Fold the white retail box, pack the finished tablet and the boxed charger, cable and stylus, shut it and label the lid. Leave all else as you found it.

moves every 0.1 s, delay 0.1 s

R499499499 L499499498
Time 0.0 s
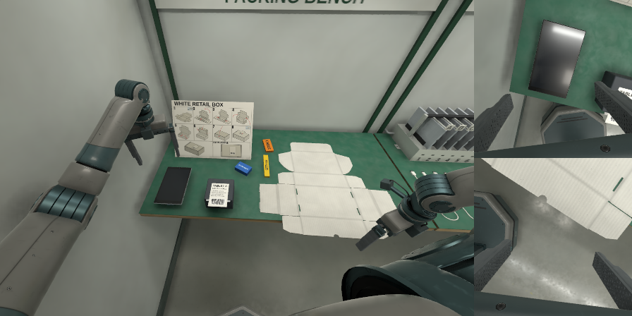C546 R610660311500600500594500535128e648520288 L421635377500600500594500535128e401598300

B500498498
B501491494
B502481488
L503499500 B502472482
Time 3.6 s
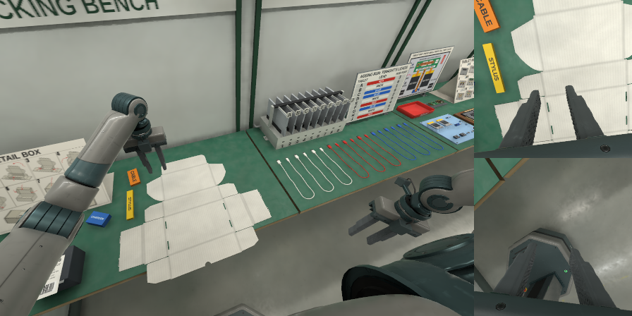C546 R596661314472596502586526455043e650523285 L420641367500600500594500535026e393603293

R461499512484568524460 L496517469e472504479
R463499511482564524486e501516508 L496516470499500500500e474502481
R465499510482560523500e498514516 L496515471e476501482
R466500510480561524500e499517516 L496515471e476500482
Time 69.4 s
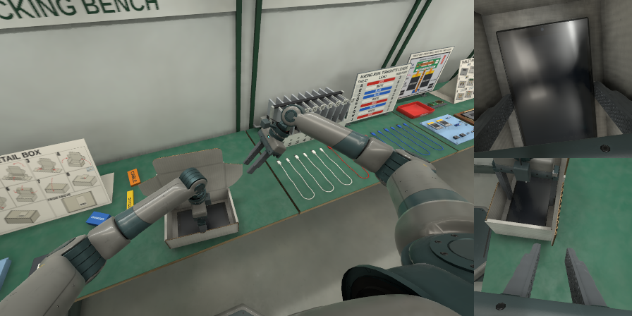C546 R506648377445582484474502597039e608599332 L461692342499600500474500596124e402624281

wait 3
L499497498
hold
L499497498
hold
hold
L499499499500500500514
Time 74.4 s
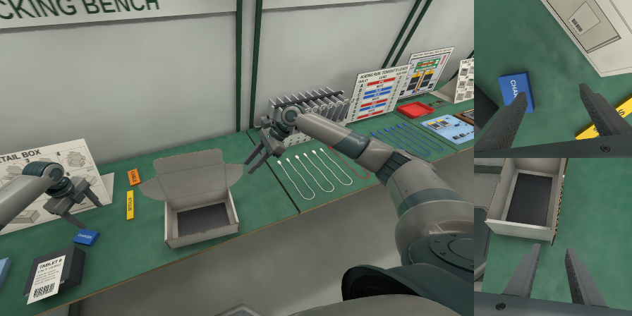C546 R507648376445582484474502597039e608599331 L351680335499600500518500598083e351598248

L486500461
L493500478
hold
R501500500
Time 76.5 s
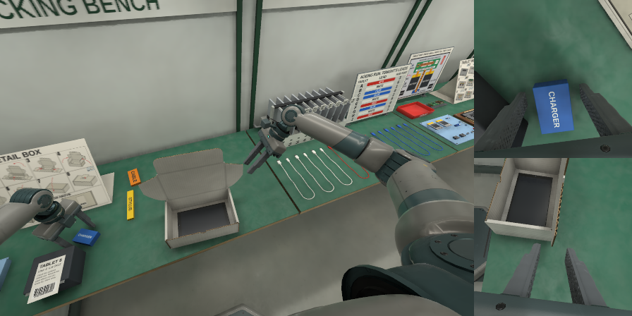C546 R507647377445582484474502597039e608599332 L346692323500600500518500598083e350601241

hold
L500499499500500500460
L500499499500500500460
L500499499500500500468
hold
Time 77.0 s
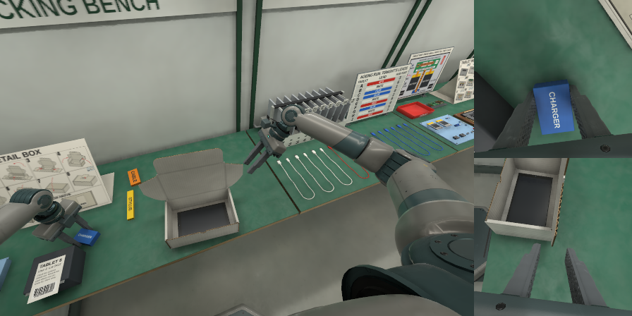C546 R507647377445582484474502597039e608599332 L346692323500600500518500598049e350601241

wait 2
L510483499500498500500
L522468498500497500500
L542462498500495500500
L558467497500493500500
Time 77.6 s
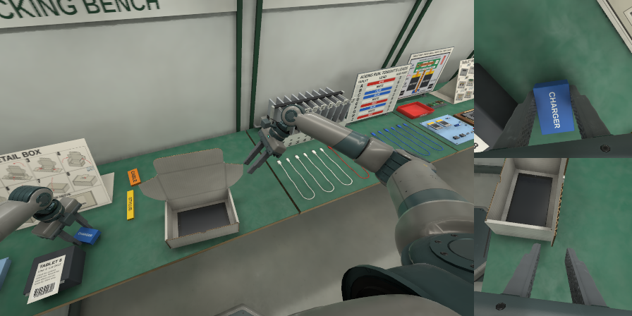C546 R507647377445582484474502597039e609599332 L351685323499600500515500599049e348599239

L570476496500491499500
L574480496500491499500
L575482496500491499500e510509515
L576482496499491499500
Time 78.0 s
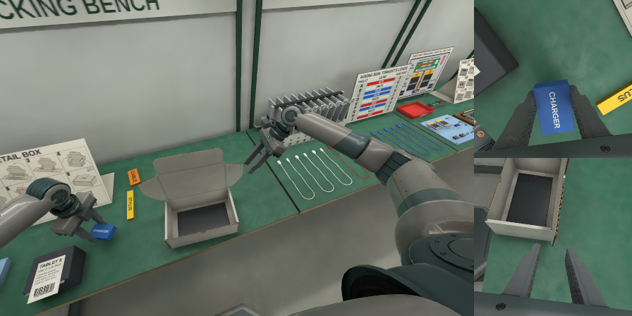C546 R507647377445582484474502597039e608599332 L374678322500600501505499600049e350601241

L575481495499490500500
L576481496499490500500
L575481498500490500500
L573482502500491499500
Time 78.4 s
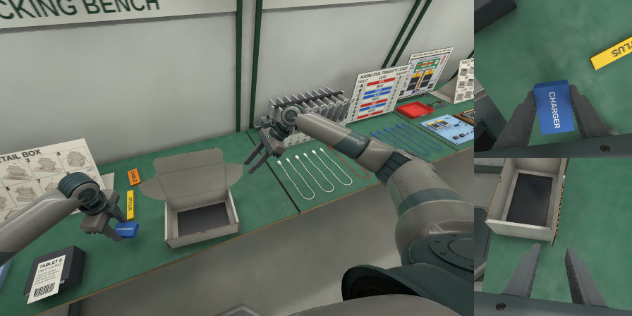C546 R507647377445582484474502597039e608599332 L398672322499600500494500600049e355606248

L571481508500491499500e532514541
L568481516500491499500e537511547
L565481526500491500500e542508553
L562484533500491500500e547507554
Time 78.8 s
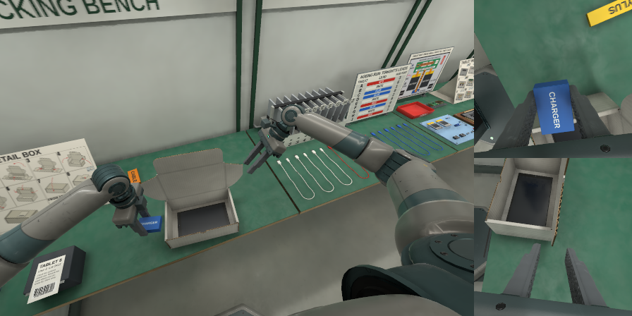C546 R507647377445582484474502597039e608599332 L418667325500600500485500599049e363610258

L557490536500492500500e548505550
L549499534500492500500e545506541
L537517527501494500500e537510526
L525535518e528515512
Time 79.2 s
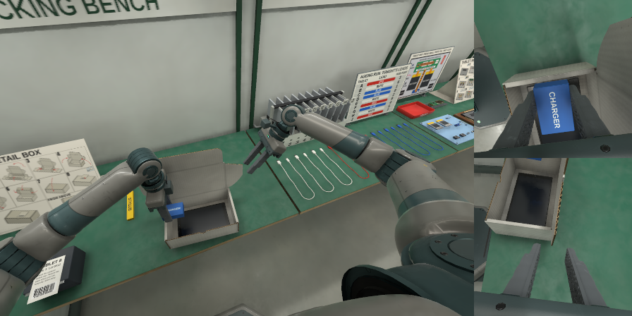C546 R507648377445582484474502597039e608599332 L435665337499600499476501597049e377612274

L513550509
L505556503
L501551500
L499542499
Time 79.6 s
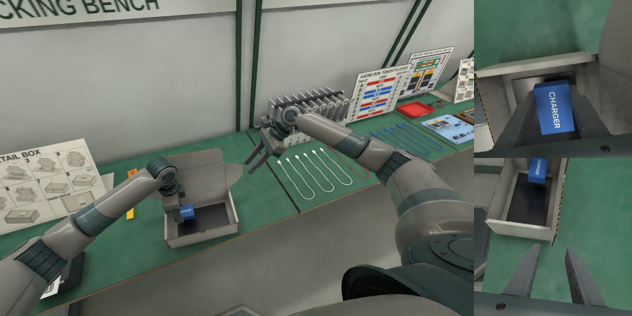C546 R506647376445582484474502597039e608599332 L440680340499600499474501596049e385617277

L499526498
hold
hold
hold
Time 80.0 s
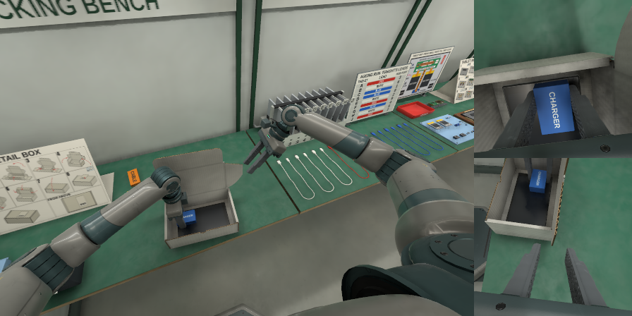C546 R507647377445582484474502597039e608599332 L440689340500600500474500597049e387621274

L499500499
hold
L499499499500499500514
L499499499500499500510
hold
